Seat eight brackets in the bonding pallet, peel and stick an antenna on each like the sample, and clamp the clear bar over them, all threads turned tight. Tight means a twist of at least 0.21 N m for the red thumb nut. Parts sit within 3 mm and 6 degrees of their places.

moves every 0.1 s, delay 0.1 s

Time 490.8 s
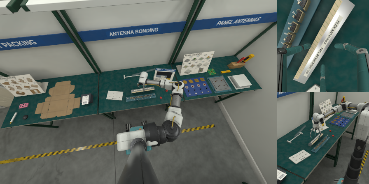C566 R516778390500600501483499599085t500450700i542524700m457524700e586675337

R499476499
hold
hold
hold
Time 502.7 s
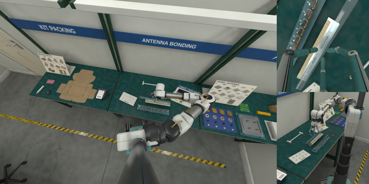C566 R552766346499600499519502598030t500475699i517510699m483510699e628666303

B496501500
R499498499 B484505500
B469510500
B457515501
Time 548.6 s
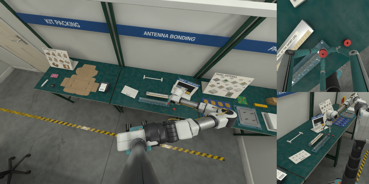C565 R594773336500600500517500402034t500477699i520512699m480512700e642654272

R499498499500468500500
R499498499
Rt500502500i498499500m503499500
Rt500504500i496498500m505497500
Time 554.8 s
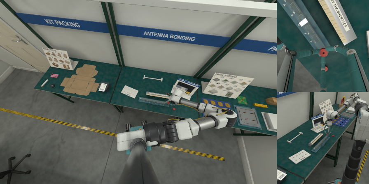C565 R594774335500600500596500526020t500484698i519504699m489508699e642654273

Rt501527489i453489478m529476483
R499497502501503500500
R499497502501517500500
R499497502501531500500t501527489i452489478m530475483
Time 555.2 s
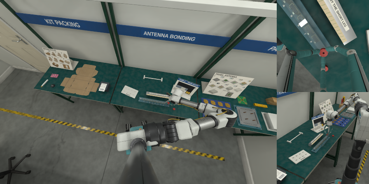C565 R594774335500600500597500525019t500484698i519505699m489508699e642654273

R499498502501530500500
R500498502501521500500t501527489i451491478
hold
hold
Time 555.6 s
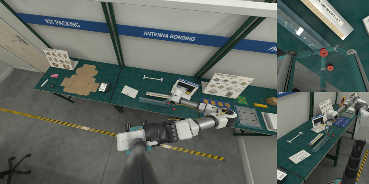C565 R594774335500600500600500499019t500485697i519505699m489508699e642654273

R501498502500502500500t501527489i451493477m529473482
Rt501527489
Rt501526489i452493477m531472481
Rt501526490m536471479
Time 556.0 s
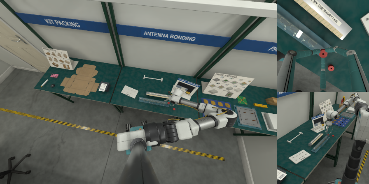C565 R594774336500600500600500496019t500485697i515505698m485509699e642654272

R501498498500503500500t501528489i452492476m538469477
R501498498500517500500t501529488i451492475m539469476
R501498498500531500500t501528488m538469477
R501498498500530500500t502528489i450493476m537469478
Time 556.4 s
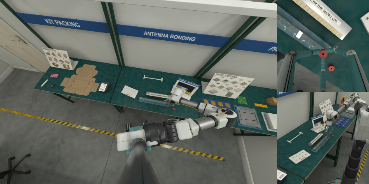C566 R594774336500600500600500492019t500485697i515505698m486510699e642654272

Rt502527489i450495475m536467477
R501498498t502527490i449498476m534464478
Rt502526490i449500476m532462478
Rt502525490i449501476m531461478
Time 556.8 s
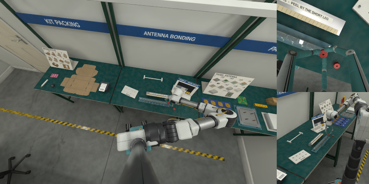C566 R594774336500600500595500468019t500486697i515502698m488513699e642654272

Rt502525490i450501477m530461478
Rt501519493i461496483m528474484
Rt500507498i488499496m508489496
Rt500499500i501500500m499500500
Rt500499500i501501500
Rt500499500i500503500m498501500
Rt500499500i501503500m498501500
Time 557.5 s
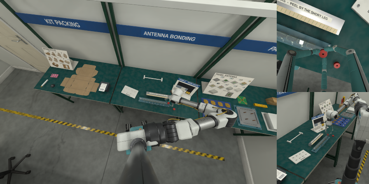C565 R594773336500600500594500467023t500483697i518501698m486514700e642654272

Rt500495500i505506500m493502500
Rt500491501i506509501m493501500
Rt500491501i504508501m494499500
Rt500497501i501505501m497498500
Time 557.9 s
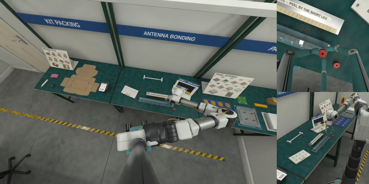C565 R595773336500600500594500466035t500477698i522508698m480516700e642654272

R499497498
R501487496500496500500t500501501
R505477493501490500500e501475491
R512473488501479500500e500463488
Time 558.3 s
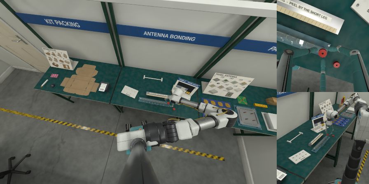C565 R595773335500600500594500467040t500474699i523513699m478514700e642653272

R517476483500470500500e500457485
R522483479500464500500
R523489478500461500500
R524497477500460500500
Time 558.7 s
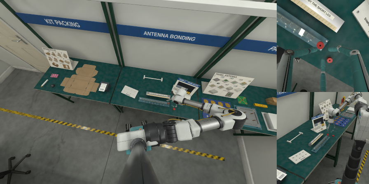C565 R599766332500600501600500493040t500474700i523513699m478514700e642641268

R524503477500460500500
R524514477500460499500
R524524478500461499500
R519531481500467500500
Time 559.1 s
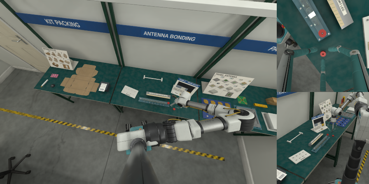C565 R607766325500600501594500535040t500474700i523513699m477514700e640630266

R515531485500475500500
R508523490500484500500
hold
hold
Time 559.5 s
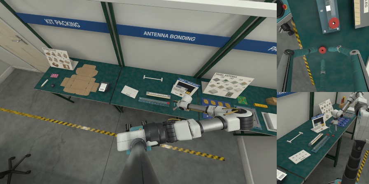C565 R613776320500600500578500562040t500474700i523513699m477514700e640632267

hold
hold
R499509499
R498518500499501499500
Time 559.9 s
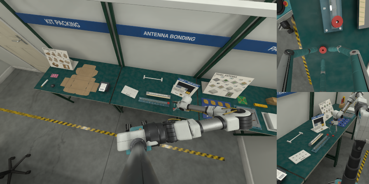C565 R613777320500600500576500565040t500474700i523513699m477514700e641633267

R498523499
R498521499
R499513499
hold
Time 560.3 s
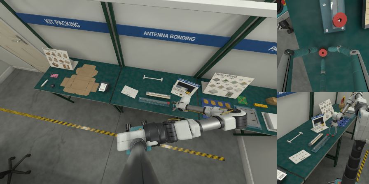C565 R613784319500600499577500564040t500474700i523513699m477514700e641639268

hold
Rt500503500i498499500m502498500
Rt500505500i493496500m504497500
Rt500505500i492496500m504497500
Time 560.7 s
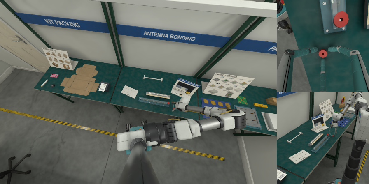C565 R613785320501600499577500564037t500475700i522512699m478513700e642641269

Rt500505500i496498500m504497500
Rt500505500i497499500m504497500
Rt500503499i497498499m504498499
Rt500506498i491495497m508495497
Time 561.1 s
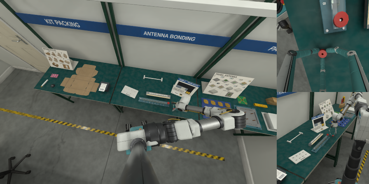C565 R613785320501600499577500564025t500481700i516509699m483510700e642641269

Rt500505498i492496498m507496497
hold
Ri494496498
R499498499
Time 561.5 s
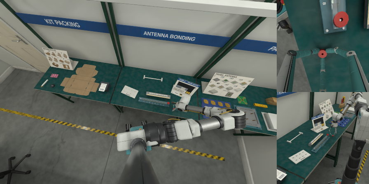C565 R613785320501600499577500564023t500482699i514509699m484509699e642641269

R499497499
R499494499
R499491499
R499486499
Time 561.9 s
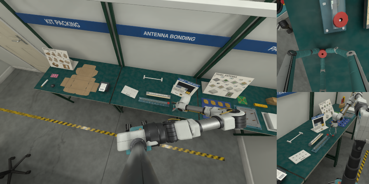C565 R613784320501600499577500564023t500482699i514508699m484509699e642641269

R499481499
R499478499
R499483499
R499489499
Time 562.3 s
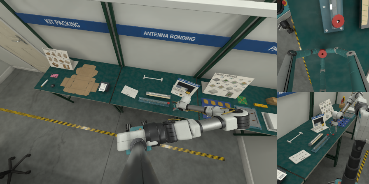C565 R613779320501600499577500564023t500482699i514508699m484509699e641636268

hold
hold
Rm505495499
hold
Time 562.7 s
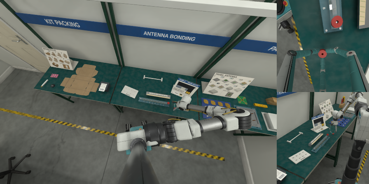C565 R613777320501600499577500564023t500482699i514508699m484509699e641634268

R498498499500498500500
R489494502500488500500m507496498
R478489506500476500500
R468484509500465500500
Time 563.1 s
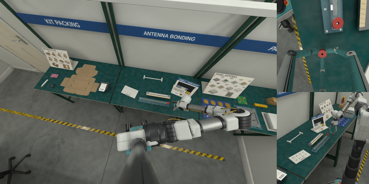C565 R611777320500600499573500568023t500482699i514508699m483509700e641634268

R463482510500459500500
R461481510500457501500
R460480510500456501500
R460481511500456500500
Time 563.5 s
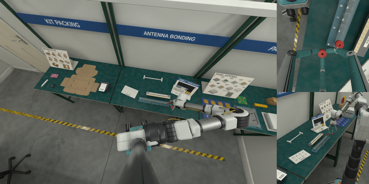C565 R601771323500600500538500592023t500482699i514508699m483509700e641636269

R460482511500456500500
R460483511500456500500
R461485511500456500500
R461487511500455500500
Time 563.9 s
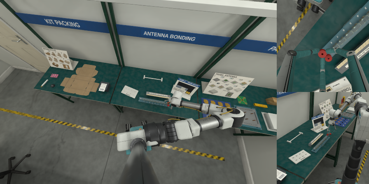C565 R589766327500600500491500600023t500482699i514508699m483509700e642643271

R461489511500455500500
R460491512500456500500
R460493511500456500500
R460495512500456500500
